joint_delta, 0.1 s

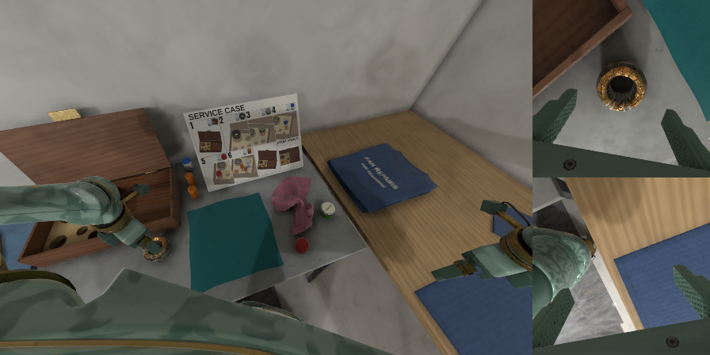R joints 79 86 -91 127 106 -92 45, 329 -383 165, -1 0 -100, 42 -91 0, 110. L joints 63 99 -97 139 81 -73 51, 220 391 106, -1 1 -100, -29 -96 0, 94. Torso joints 360. Base. Head 14 52. Camera 131 19 610, 60 16 -78, 25 -97 0

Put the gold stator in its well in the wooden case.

L475460475461444545508495 B500500500 E500500
